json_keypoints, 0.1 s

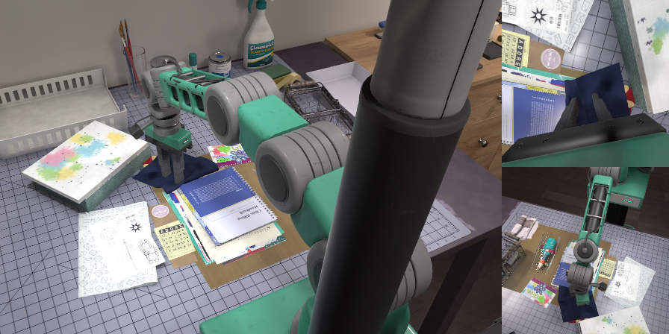R 696 42 779, -3 -2 -100, 89 46 -4, 33. Camera -202 325 1624, 65 -37 -66, -46 -89 4
{"arm": {"points": [700.1, 44.5, 898.5, 672.8, 30.0, 779.6, 719.6, 54.1, 777.6]}}

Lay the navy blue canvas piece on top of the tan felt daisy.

{"arm": {"points": [700.3, 44.6, 897.5, 677.4, 32.3, 778.4, 715.2, 51.8, 776.7]}}
